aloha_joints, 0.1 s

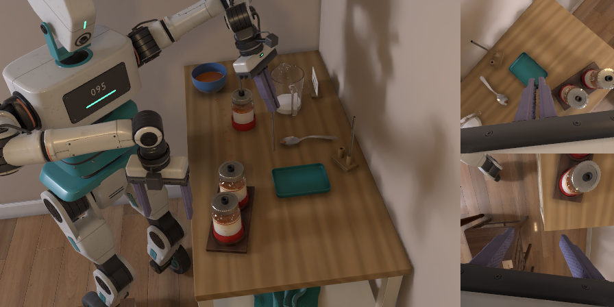R joints 116 21 -106 77 -65 90 108, 514 -106 256, 0 0 -100, 82 57 0, 92. L joints 125 57 -102 103 96 -91 53, 505 304 319, 34 6 -94, 14 -99 -1, 6. Torso joints 358. Base. Camera 1215 -547 1163, -54 51 -67, 73 67 -8
[2.187, 0.988, -1.779, 1.800, 1.675, -1.593, 0.929, 0.05, 2.026, 0.369, -1.851, 1.352, -1.134, 1.564, 1.888, 0.72, 0.358, 0.000, 0.000, 0.000]

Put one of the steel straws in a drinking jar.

[2.219, 0.905, -1.756, 1.858, 1.734, -1.613, 1.068, 0.03, 2.028, 0.369, -1.849, 1.350, -1.133, 1.567, 1.887, 0.72, 0.357, 0.000, 0.000, 0.000]
